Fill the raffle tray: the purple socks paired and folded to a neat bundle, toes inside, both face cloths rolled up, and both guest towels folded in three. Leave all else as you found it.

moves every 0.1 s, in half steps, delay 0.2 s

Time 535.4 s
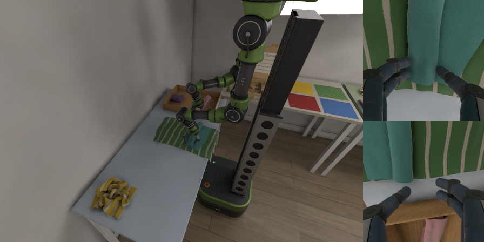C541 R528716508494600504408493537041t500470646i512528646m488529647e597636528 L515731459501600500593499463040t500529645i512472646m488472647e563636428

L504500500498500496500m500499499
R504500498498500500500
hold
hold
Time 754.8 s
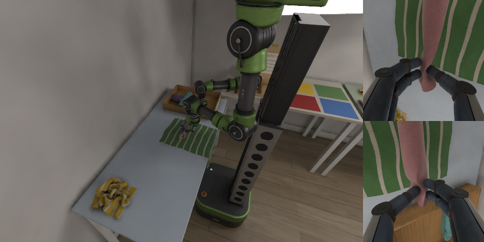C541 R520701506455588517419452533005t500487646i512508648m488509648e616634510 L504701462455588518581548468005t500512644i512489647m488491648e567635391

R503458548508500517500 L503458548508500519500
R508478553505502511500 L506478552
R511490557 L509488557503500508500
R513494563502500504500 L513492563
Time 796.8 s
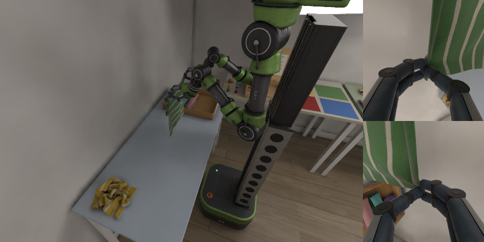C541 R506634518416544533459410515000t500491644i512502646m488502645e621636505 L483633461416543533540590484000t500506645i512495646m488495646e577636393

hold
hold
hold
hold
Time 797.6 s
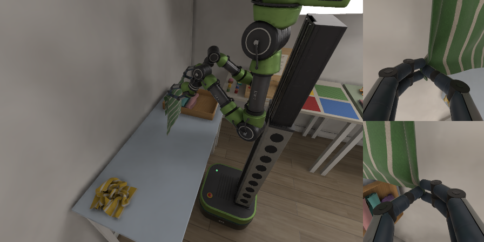C541 R506633519416543533460410515000t500491644i512502646m488502645e620636505 L483633461416542533539591484000t500506645i512495646m488495646e577636393

hold
hold
hold
R504498502500500502500 L502498500
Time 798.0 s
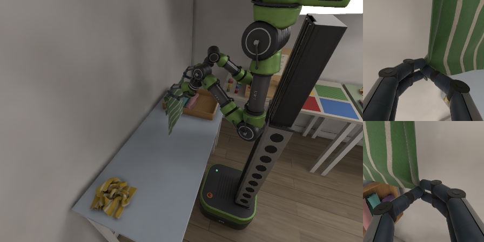C541 R506633519416543533460410515000t500491644i512502646m488502645e620636505 L483633461416542533539591484000t500506645i512495646m488495646e577636393

R505490509500500504500 L503490508502500502500
R508482521503500506500 L506482519502500504500
R511472539503500508500 L510472535503500506500
R516468553503500510500 L514468549503500508500
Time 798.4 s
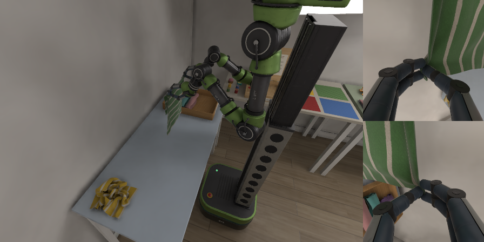C541 R506632520415542533461409515000t500491644i512502646m488502645e621636504 L483632462415541534538591484000t500506645i512495646m488495646e576636394

R519474562 L519474558
R524484566503502506500 L521484562502500504500
R524494568 L523494564
R526498568 L524498566
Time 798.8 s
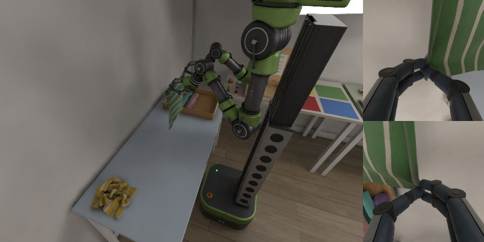C541 R509628529414538534465407514000t500491644i512502646m488502645e623636502 L486628472414538534535592486000t500506645i512495646m488495646e571636397

R526498569 L524500566
R526498571 L524498568
R527498573 L526498568
R528498573 L528498569
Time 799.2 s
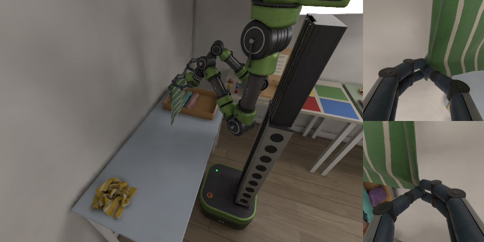C541 R512627541414537534466407513000t500491644i512502646m488502645e624635499 L489627483414538534535593486000t500506645i512495646m488495646e567637403

R531498575 L528498571
R531498575 L528498573
R531498577 L531500575
R531498575 L530500573
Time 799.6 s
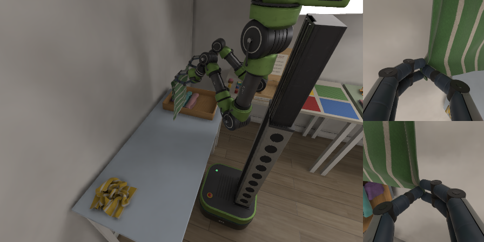C541 R517627554414537534466407514000t500491644i512502646m488502645e621636497 L494627496414538534535593486000t500506645i512495646m488495646e564636412

R528498565 L527500563
R524498552 L522498550
R516498532 L515498528
hold
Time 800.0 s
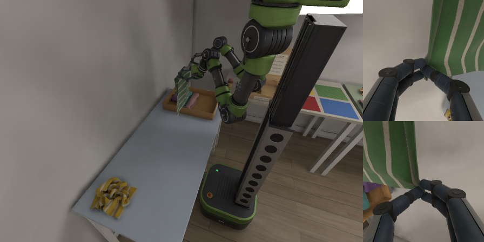C541 R521627565413537534466407514000t500491644i512502646m488502645e617636498 L498627507414538534535593486000t500506645i512495646m488495646e562635420

hold
L502498496
hold
hold
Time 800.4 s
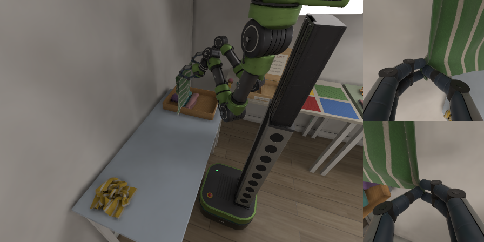C541 R522627567414537534466407513000t500491644i512502646m488502645e616636498 L499627509414538535535593486000t500506645i512495646m488495646e562634422

hold
B499495500
B496485501
L504500500500498502500 B493473501
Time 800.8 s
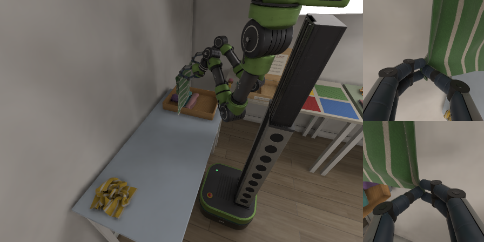C541 R522627567414537535466407513000t500491644i512502646m488502645e616636499 L499627510414538535535593486000t500506645i512495646m488495646e562634422

B490462501
L511498511 B488454501
B486448501
B486446501
